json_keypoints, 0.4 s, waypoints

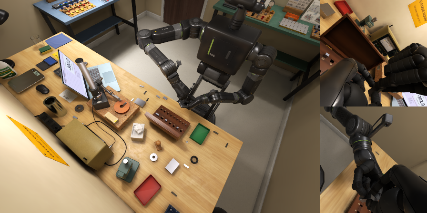R 388 -57 965, 1 -1 -100, -9 100 -1, 0, tips 15 36 124, 17 55 126, 6 44 67, -10 40 59, -21 40 54. L 386 -64 941, 18 -98 0, -94 -17 31, 4, tips 18 -32 107, 18 -58 109, 7 -45 63, -10 -43 56, -22 -42 51. Base. Camera 926 139 1712, -45 -29 -84, -59 80 4
{"right": {"points": [386.7, -56.3, 1084.9, 389.0, -67.0, 965.0, 387.2, -47.1, 964.8], "thumb": [15.1, 36.4, 123.8], "index": [16.8, 55.4, 125.8], "middle": [6.5, 43.5, 67.2], "ring": [-9.9, 40.5, 59.1], "little": [-21.2, 39.6, 53.7]}, "left": {"points": [364.3, 54.1, 941.3, 374.3, -66.1, 945.1, 396.9, -62.0, 937.7], "thumb": [18.3, -32.5, 106.9], "index": [18.2, -58.0, 108.5], "middle": [6.8, -45.3, 62.7], "ring": [-10.3, -43.1, 55.6], "little": [-22.0, -41.9, 51.0]}, "base": [0.0, 0.0, 0.000]}

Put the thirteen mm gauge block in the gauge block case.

{"right": {"points": [386.7, -56.1, 1085.0, 389.0, -67.2, 965.1, 387.2, -46.8, 965.0], "thumb": [16.3, 46.9, 120.3], "index": [17.9, 43.9, 121.4], "middle": [6.5, 43.5, 64.6], "ring": [-9.9, 41.6, 56.4], "little": [-21.4, 40.9, 51.6]}, "left": {"points": [365.1, 55.0, 944.9, 369.2, -66.1, 946.7, 400.7, -60.5, 936.2], "thumb": [17.8, -26.0, 106.8], "index": [17.3, -66.6, 107.9], "middle": [6.8, -44.3, 66.2], "ring": [-10.3, -42.1, 57.1], "little": [-22.0, -41.4, 53.0]}, "base": [-0.1, 0.0, 0.000]}
